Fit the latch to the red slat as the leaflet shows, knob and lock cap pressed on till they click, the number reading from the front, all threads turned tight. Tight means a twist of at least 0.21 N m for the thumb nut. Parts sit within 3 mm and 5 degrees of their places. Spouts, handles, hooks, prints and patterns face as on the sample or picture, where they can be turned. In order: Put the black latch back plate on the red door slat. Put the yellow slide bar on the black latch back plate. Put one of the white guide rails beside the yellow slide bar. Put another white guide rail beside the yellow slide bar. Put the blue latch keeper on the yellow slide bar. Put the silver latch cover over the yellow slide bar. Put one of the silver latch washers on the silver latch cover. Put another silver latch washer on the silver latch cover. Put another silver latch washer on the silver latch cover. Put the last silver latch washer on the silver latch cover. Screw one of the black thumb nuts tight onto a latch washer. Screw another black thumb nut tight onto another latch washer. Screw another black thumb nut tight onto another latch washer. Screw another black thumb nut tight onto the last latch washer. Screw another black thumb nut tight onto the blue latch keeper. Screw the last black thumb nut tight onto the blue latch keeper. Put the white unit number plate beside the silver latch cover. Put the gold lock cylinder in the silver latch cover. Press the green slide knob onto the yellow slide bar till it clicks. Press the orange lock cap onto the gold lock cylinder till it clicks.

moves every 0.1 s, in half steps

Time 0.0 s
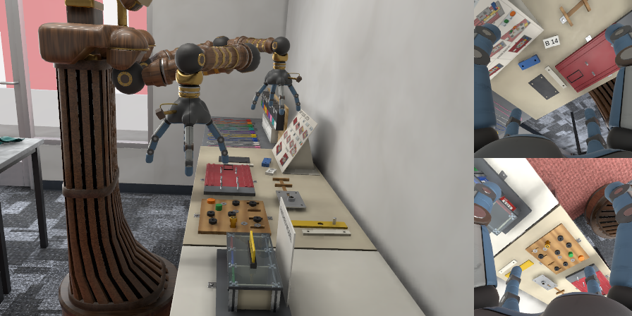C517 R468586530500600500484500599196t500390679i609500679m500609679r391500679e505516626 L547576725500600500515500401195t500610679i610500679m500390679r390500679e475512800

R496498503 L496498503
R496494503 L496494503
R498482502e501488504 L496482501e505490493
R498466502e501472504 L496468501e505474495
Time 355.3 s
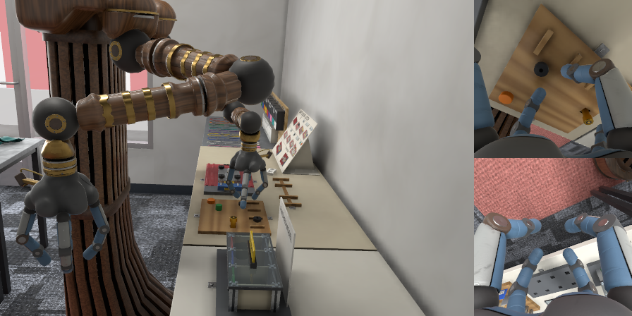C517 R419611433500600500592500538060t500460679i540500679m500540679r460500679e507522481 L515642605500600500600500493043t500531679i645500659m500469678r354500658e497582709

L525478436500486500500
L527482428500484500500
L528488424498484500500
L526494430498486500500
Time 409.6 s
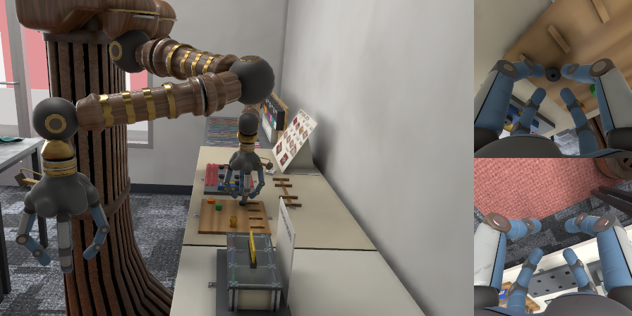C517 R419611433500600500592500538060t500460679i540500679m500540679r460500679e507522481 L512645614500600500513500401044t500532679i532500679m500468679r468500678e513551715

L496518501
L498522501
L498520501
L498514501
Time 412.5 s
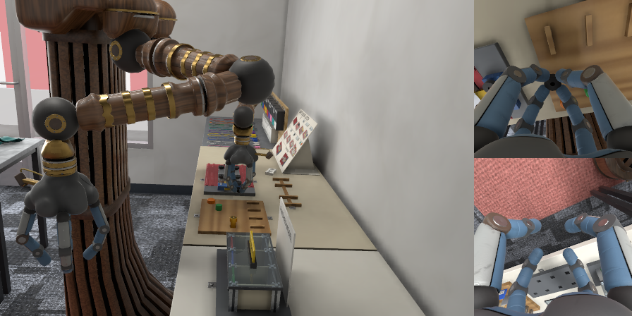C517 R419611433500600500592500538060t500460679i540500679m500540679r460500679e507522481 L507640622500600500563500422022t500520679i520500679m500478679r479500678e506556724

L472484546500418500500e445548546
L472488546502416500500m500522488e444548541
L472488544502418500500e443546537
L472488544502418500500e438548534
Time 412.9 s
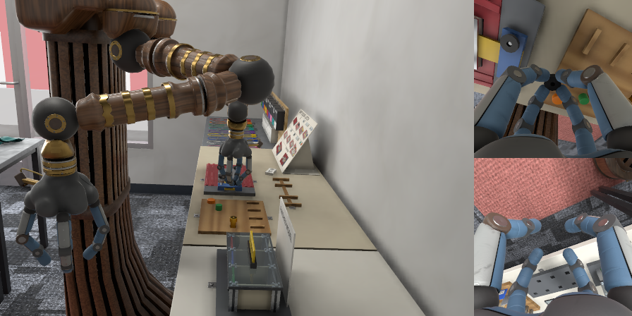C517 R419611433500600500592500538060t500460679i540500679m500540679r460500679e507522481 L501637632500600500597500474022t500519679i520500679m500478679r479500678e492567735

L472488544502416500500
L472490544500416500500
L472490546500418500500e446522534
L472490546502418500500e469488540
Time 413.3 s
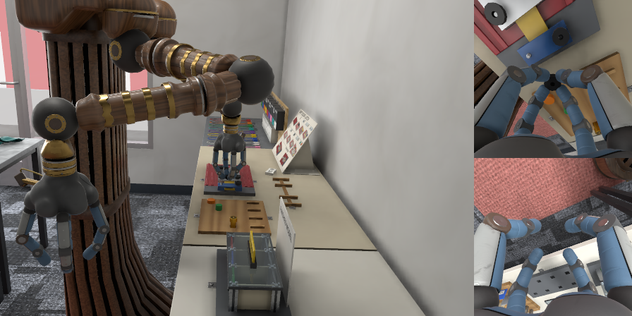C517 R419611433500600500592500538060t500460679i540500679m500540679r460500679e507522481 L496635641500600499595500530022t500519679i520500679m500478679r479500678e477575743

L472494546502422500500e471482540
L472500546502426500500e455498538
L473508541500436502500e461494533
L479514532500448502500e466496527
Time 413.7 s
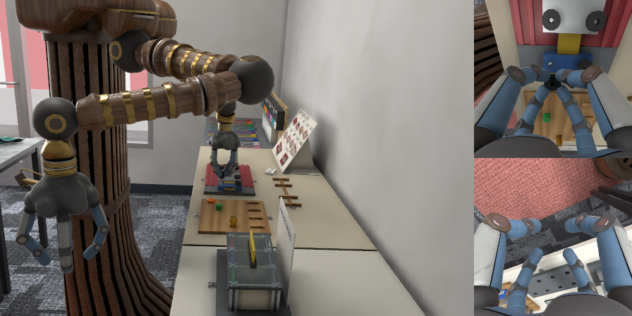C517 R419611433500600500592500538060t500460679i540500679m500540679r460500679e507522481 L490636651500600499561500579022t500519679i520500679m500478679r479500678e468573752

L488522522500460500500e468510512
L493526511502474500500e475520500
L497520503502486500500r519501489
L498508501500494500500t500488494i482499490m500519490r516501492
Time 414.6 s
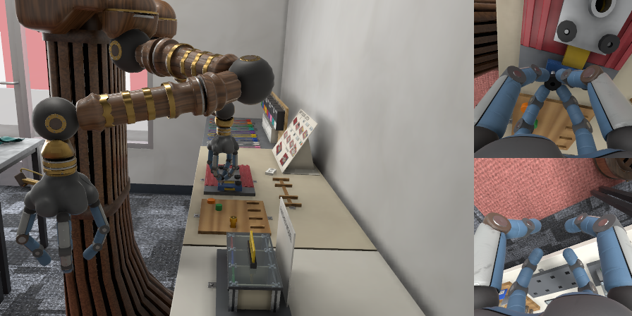C517 R419611433500600500592500538060t500460679i540500679m500540679r460500679e507522481 L489641653500600500545500589022t500520679i521499679m500478679r479500678e462576753

L499516504
L498520501
L496518501
L498512501
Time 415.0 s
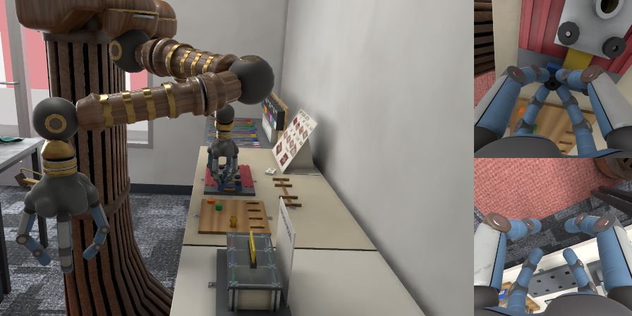C517 R419611433500600500592500538060t500460679i540500679m500540679r460500679e507522481 L489645653500600500545500589022t500520679i521499679m500478679r479500678e461577753

hold
Lt500489494i484500491m501517491r514501492
Lt500488493i482500490m501519489r516500491
Lt500486493i480500489m501521489r518500490
L498502501500506500500t500486492i479500488m501522488r519500489
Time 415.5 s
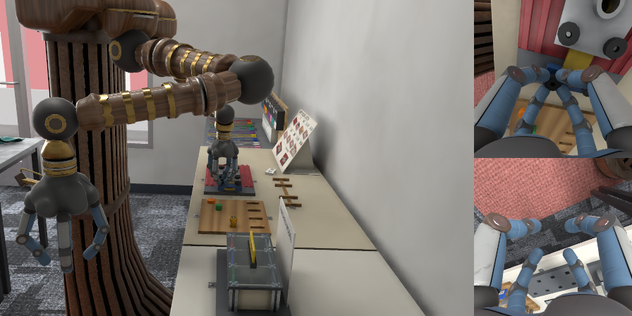C517 R419611433500600500592500538060t500460679i540500679m500540679r460500679e507522481 L489645653500600500545500589022t500520679i520500679m500478679r479501678e461577753

L498502501500546500500
L500502502500588500500
L500502502500606500500
L498502501500610500500
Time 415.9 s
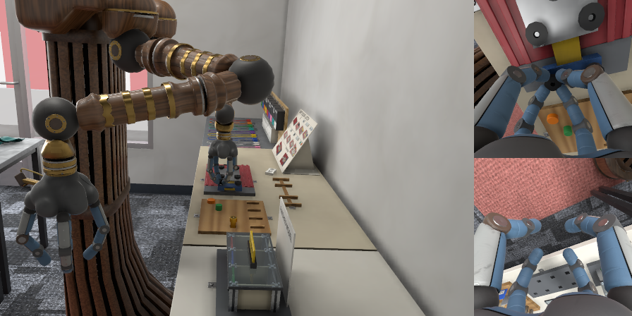C517 R419611433500600500592500538060t500460679i540500679m500540679r460500679e507522481 L489645653500600500590500544022t500520679i520500679m500478679r479501678e473564755

L498502501500612500500
L497502503498612501500
L497502503498610501500
L497502503500610500500
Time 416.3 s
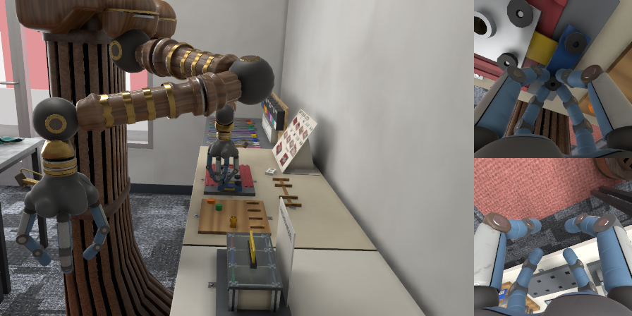C517 R419611433500600500592500538060t500460679i540500679m500540679r460500679e507522481 L489645653500600500593500463022t500520679i520500679m499479679r479501678e490543752

L497502503500610500500
L497502503500610502500
L497500503500610502500
L497500503500610500500
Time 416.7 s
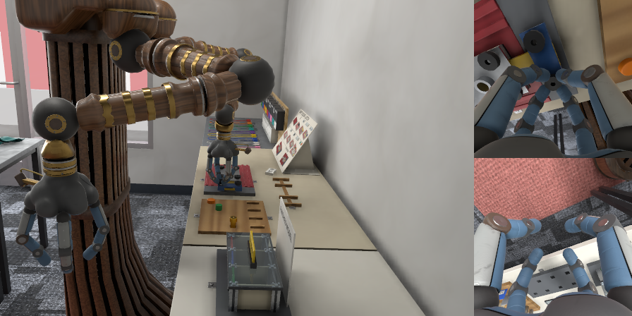C517 R419611433500600500592500538060t500460679i540500679m500540679r460500679e507522481 L489645653500600500535500406022t500520679i520500679m499479679r479501678e503525743

L497502503500610500500m502521488
L497502505500612502500
L499500506500612502500e545418421
L499500506500608502500e543416412
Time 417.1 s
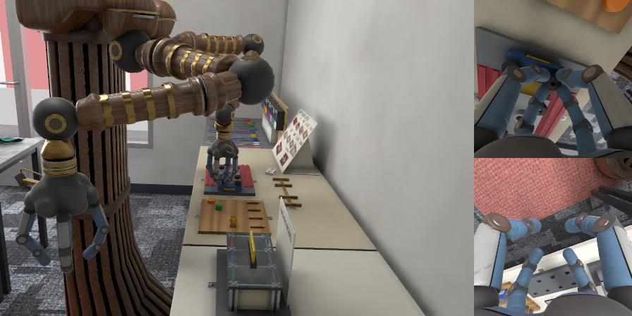C517 R419611433500600500592500538060t500460679i540500679m500540679r460500679e507522481 L489645653500600500454500411022t500520679i520500679m500479679r479501678e514508728

L499500504500604500500
L499500506500598500500e525448426
L499500506502596500500e515470458
L499500506502596500500e506488483
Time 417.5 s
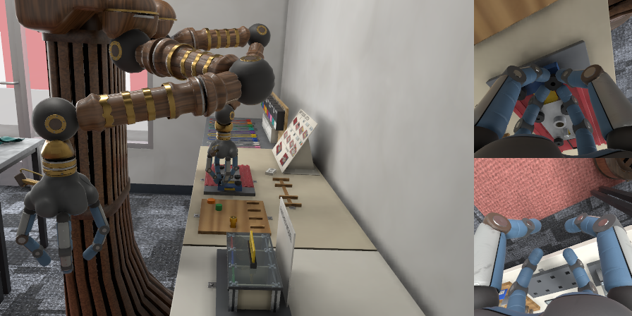C517 R419611432500600500592500538060t500460679i540500679m500540679r460500679e507522481 L489645653500600500406500467022t500520679i520500679m500479679r479501678e519497715

L499500506500596500500e501496494
L499500504500596500500e501498496
L499500504502596500500e501502494
L499500504502596500500e501502494
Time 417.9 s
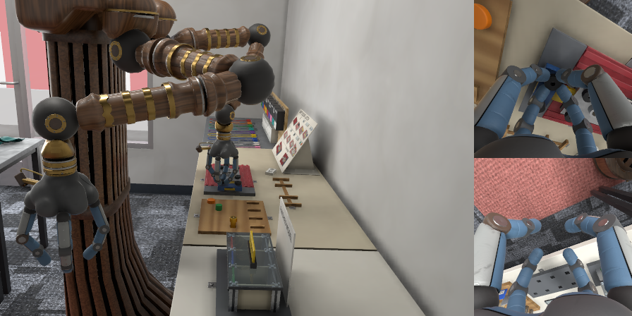C517 R419611433500600500592500538060t500460679i540500679m500540679r460500679e507522481 L489645653500600500407500538022t500520679i520500679m500479679r479501678e519497715

L499500504500596500500e501498494
L499500504500596498500e503496497
L499500504500596498500e501502496
L499500504500596500500e500498498
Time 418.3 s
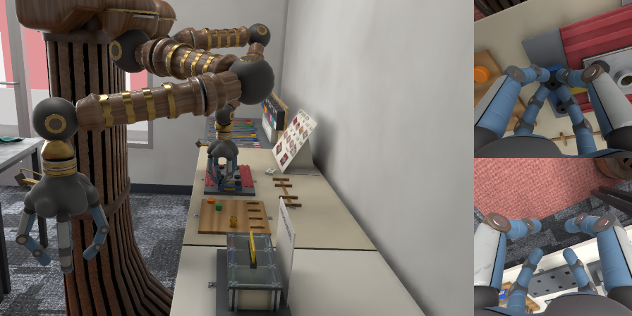C517 R419611433500600500592500538060t500460679i540500679m500540679r460500679e507522481 L489645653500600500457500590022t500520679i520500679m500479679r479501678e519497714

L499500504500594500500e501498496
L500500502500582498500e501502494
L500500502500546498500e501502494
L500500502500514500500
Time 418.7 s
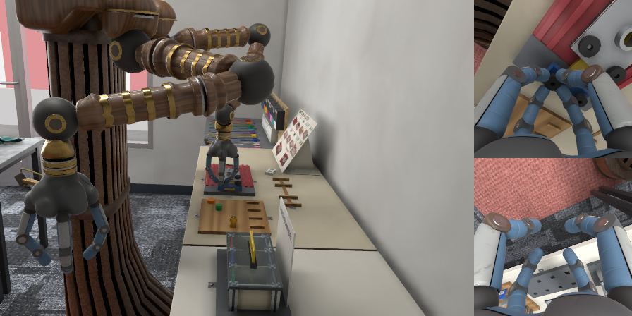C517 R419611433500600500592500538060t500460679i540500679m500540679r460500679e507522481 L489645653500600500503500600022t500520679i520500679m500479679r479500678e519497714

hold
hold
L500498502500496498500t500490495i486500493m501514493r512500494
L500496502500494498500t500498499i497500499m500503499r503500499
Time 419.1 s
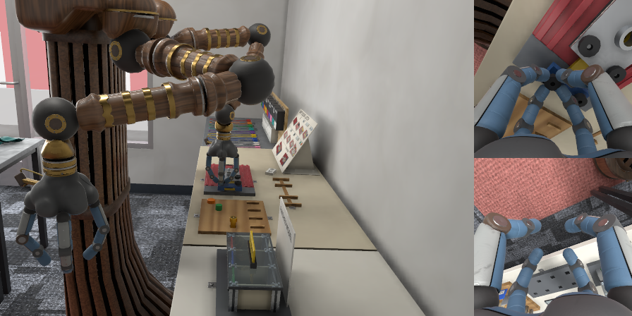C517 R419611433500600500592500538060t500460679i540500679m500540679r460500679e507522481 L489645653500600500502500600022t500520679i521500679m500478679r479500678e519496714

L498498501500494500500t500501500i501500500m500499500r499500500
L498498501500490500500t500501500m500499500r499500500e497506512
L498498500500478500500t500502499i501500499m500499499r498500499e485536544
L498500501500462500500t500502499i502499499m499498499r498500499e478548562
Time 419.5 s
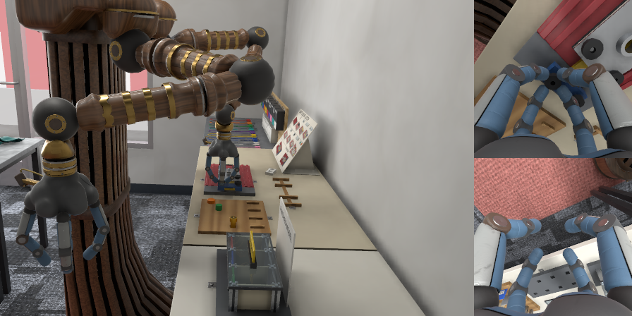C517 R419611433500600500592500538060t500460679i540500679m500540679r460500679e507522481 L489645653499600500489500599027t500523679i523500679m501477679r477500678e518500719

L497500503500436500500t500506499i506499499m499494499r494500500
L498500501500410498500t500506500m500495500r494500501
L498500500500400498500r496500501e458578574
L498500501499400498500t500501501m500499501r499500501
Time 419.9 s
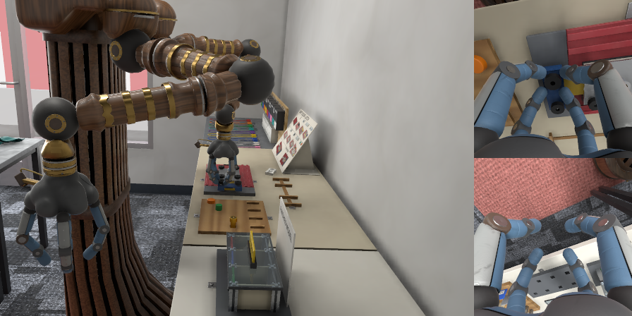C517 R419611433500600500592500538060t500460679i540500679m500540679r460500679e507522481 L489645653500600501429499571038t500529679i529500678m500472678r471500678e510514734

L498500501499398498500
L498500501500398500500
L498500501500400500500e447580546
L498500501500400498500
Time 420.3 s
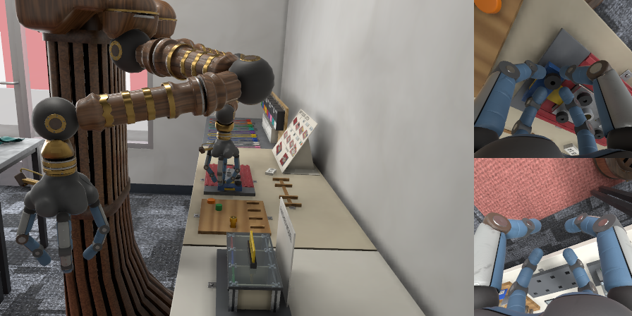C517 R419611433500600500592500538060t500460679i540500679m500540679r460500679e507522481 L489645653499600500400499500038t500529679i529500678m500471679r471500679e499531747

L498500501500398498500
L498500501500398498500e438584532
L498500501500400498500
L498500501500400498500e436584517
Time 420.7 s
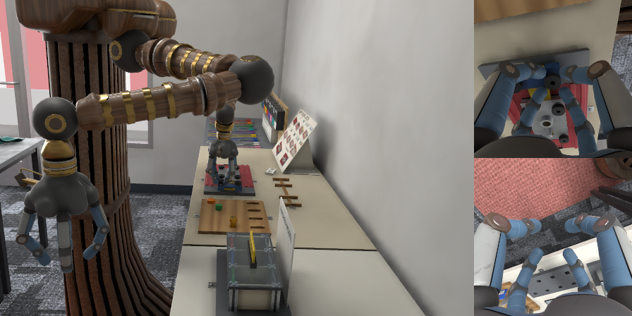C517 R419611433500600500592500538060t500460679i540500679m500540679r460500679e507522481 L489645653500600500429500430038t500529679i529500678m500471679r471500679e485549754

L498500501500398498500
L498500500500400500500e433584504
L498500501500408500500e449562499
L498500501500416498500
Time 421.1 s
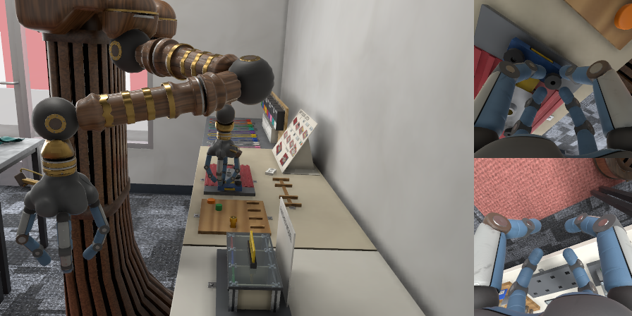C517 R419611433500600500592500538060t500460679i540500679m500540679r460500679e507522481 L489645653499600500494500400038t500529679i529500678m500471679r471500679e471566755

L498500500500414498500
L498500501500406500500e437574482
L498500501502402499500e428582475
L498500501502400499500
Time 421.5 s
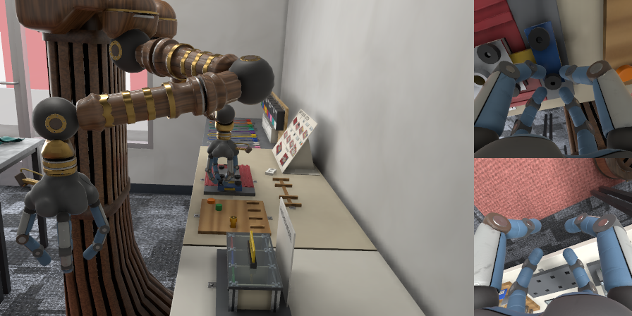C517 R419611433500600500592500538060t500460679i540500679m500540679r460500679e507522481 L489645653500600500554500416038t500529679i529500678m500471679r471500679e457581752

L498498501500400498500e428578459
L498500501500400500500
L498500501502398500500e429574445
L498500501502398500500e430570437
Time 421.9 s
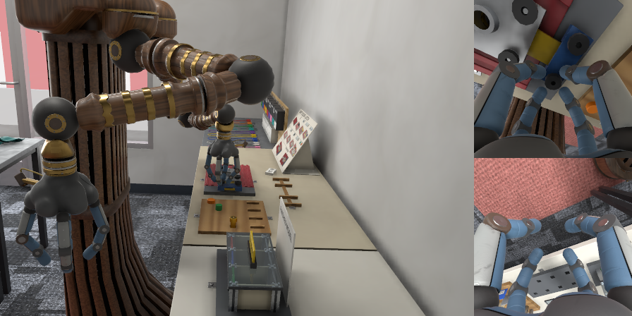C517 R419611433500600500592500538060t500460679i540500679m500540679r460500679e507522481 L489645653500600499599500488038t500529679i529500678m500471679r471500679e440598742

L498500500502400499500e433564431
L498500501502400499500
L498500501502402500500
L498500501502406500500e479524468
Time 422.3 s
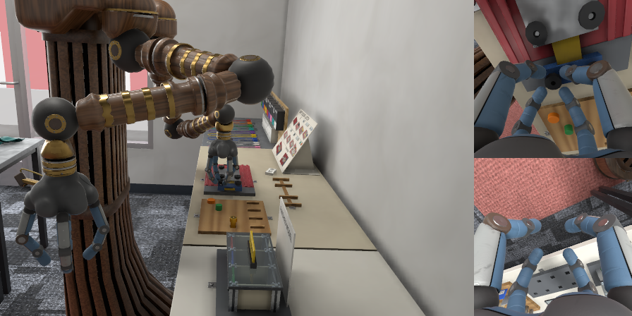C517 R419611433500600500592500538060t500460679i540500679m500540679r460500679e507522481 L489645653500600499580501560038t500529679i529500678m500471679r471500679e426610729

L498500500502422500500e502506492
L500500502500458500500
hold
hold
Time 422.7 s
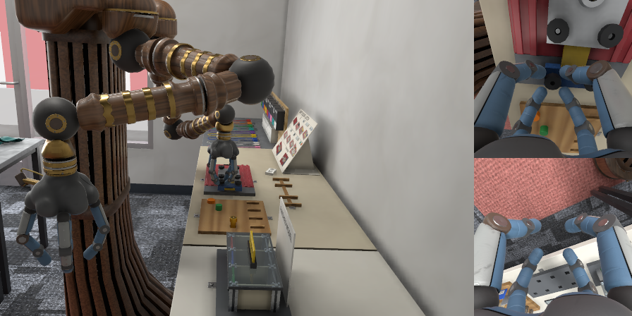C517 R419611433500600500592500538060t500460679i540500679m500540679r460500679e508522481 L489645653500600500560501580038t500529679i529500678m500471679r471500679e426610728

hold
L498500501500504498500t500495500i496500501m500505500r505500500e512494509
L498502501t500494500m500506500e520488520
L498502501500506500500t500494500i495500500m500506500r505500500e521484522
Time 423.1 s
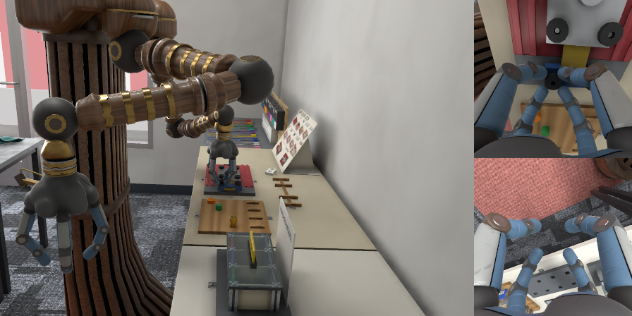C517 R419611433500600500592500538060t500460679i540500679m500540679r460500679e508522481 L489645653500600500562500578029t500524679i526500680m500476679r475500679e428609730

L499502504500510500500t500494500i494500500m500506500r506500500e525480525
L498500501500522500500t500496500i494500500m500506500r506500500e543466542
L498500501500538500500t500500499i494500499m500501499r506500499
L498500501498566501500t500495497i495501497m500506497r505500497e547460541
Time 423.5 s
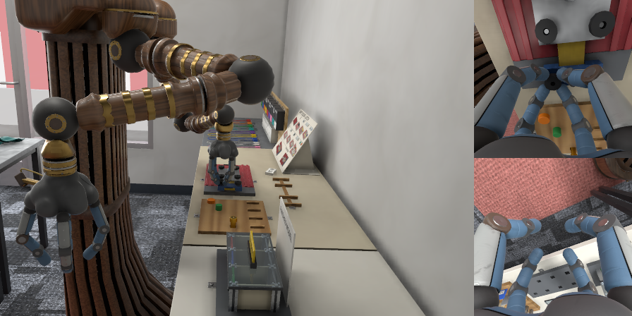C517 R419611433500600500592500538060t500460679i540500679m500540679r460500679e508522481 L489645653500600501575499567024t500522680i522500680m500478680r478501680e436602738

L498500501498592501500t500489495i488501493m501514493r512499493e558446548
L498500501498604500500t500484492i481501489m501521489r519499489
L498498501498606500500t500483491i479501488m501522487r521499488e578422551
L497498503500604500500
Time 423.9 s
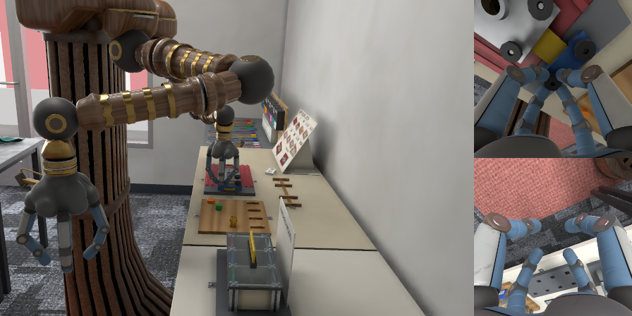C517 R419611433500600500592500538060t500460679i540500679m500540679r460500679e507522481 L489646653500600500599500488022t500520679i521500679m500479679r480500679e451588749

L497498503500604500500e578418534
L498498501498606501500
L497498503498604501500e574414519
L497498503498604500500
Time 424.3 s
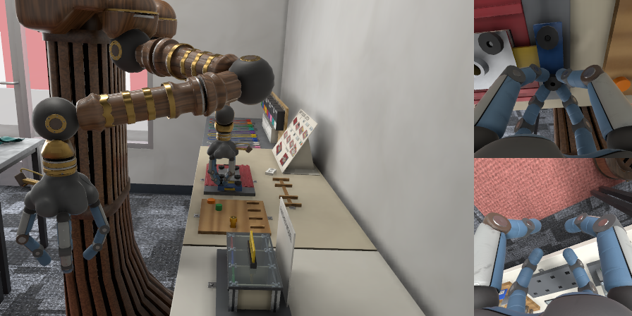C517 R419611433500600500592500538060t500460679i540500679m500540679r460500679e507522481 L489646653500600500560500420021t500520679i521499679m500479679r480501679e469569754

L498498501500606500500e574416502
L498498501500606502500
L499498504500604502500
L499498504498604501500e564412483
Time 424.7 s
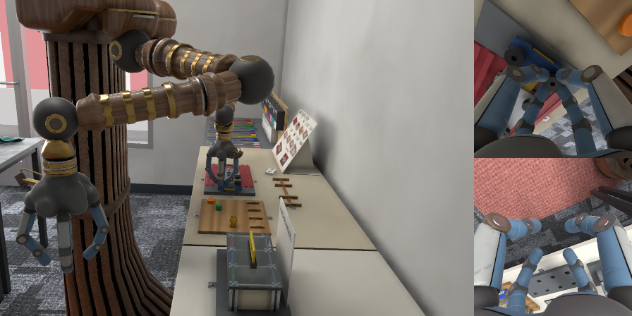C517 R419611433500600500592500538060t500460679i540500679m500540679r460500679e507522481 L489646653500600501483501401021t500520679i521499679m500479679r480501679e486550753

L499498504498604500500
L499498504500604500500
L500498502500606500500e562414460
L500498502500606502500
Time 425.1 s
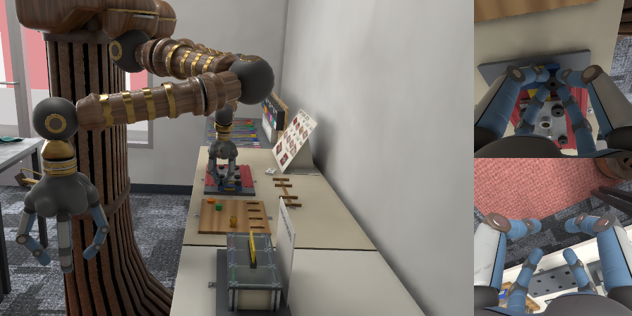C517 R419611433500600500592500538060t500460679i540500679m500540679r460500679e507522481 L489646653500600500417500444021t500520679i521499679m499479679r479501679e499531746

L500498502500604502500
L500498502500604500500
L500496502500606500500
L500496502500606500500
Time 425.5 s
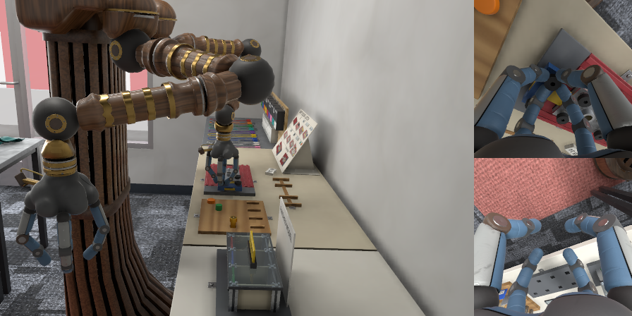C517 R419611433500600500592500538060t500460679i540500679m500540679r460500679e507522481 L489646653500600500402500521021t500520679i521499679m499479679r479501679e511513733

L500498502500604500500
L498498501500604500500
L500496502500604500500e529438421
L500496502500600502500i480502488m502522488r521498488e515460448
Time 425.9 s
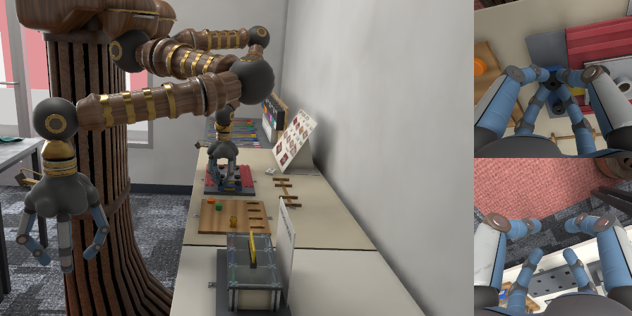C517 R419611433500600500592500538060t500460679i540500679m500540679r460500679e507522481 L489646653500600500447500585021t500520679i521500679m500479679r480501679e519499716

L498498501500594500500e507482479
L498496501500592500500e501496494
L498496501500592500500e500496498
L498498501500574500500e500498498
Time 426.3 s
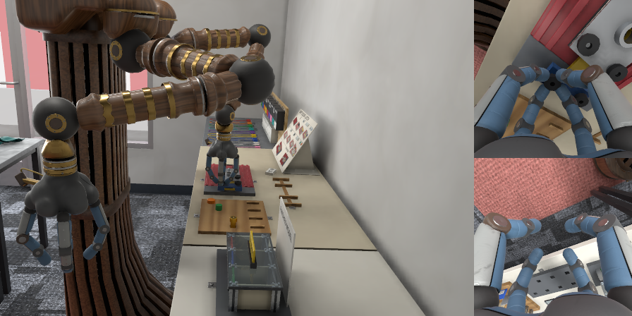C517 R419611433500600500592500538060t500460679i540500679m500540679r460500679e507522481 L489646653500600500513500599022t500520679i521500679m500479679r480500679e519497714

L498496501500538500500
hold
Lt500486493i482501490m500520489r518499490
Lt500489494i485501492m500516491r514499492
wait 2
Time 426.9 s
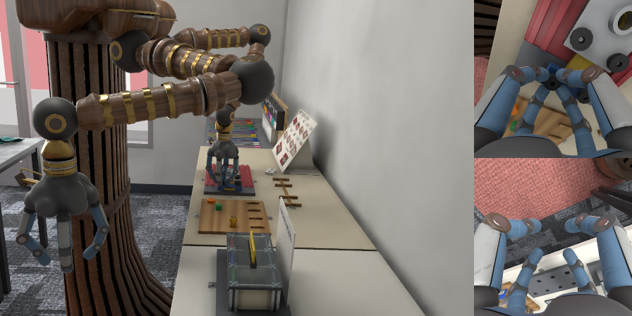C517 R419611433500600500592500538060t500460679i540500679m500540679r460500679e507522481 L489646653500600500522500598022t500520679i521500679m500479679r479500679e519497714

L498494501
hold
Lt500488494i484501492m500517491r515500492
Lt500486493i482501490m500519490r517500491
Lt500485492i480501489m500521488r519500489
Lt500487493i483501490m500518490r516500491
L496494501500498500500t500495498i493500497m500507497r506500497
L496492501500496500500t500501500i501500500m500499500r499500500
L498492501500494500500t500501500m500499500r499500500
